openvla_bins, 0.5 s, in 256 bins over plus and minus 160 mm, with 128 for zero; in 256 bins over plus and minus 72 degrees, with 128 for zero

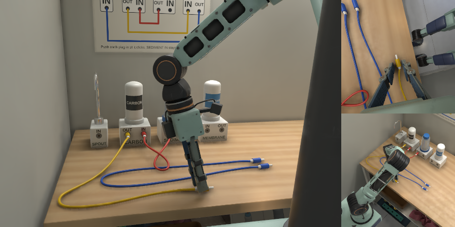R 69 163 712, 25 94 22, 22 16 -96, 27. Camera 382, 2 -96 -27

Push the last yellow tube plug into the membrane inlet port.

130 132 129 128 128 128 0
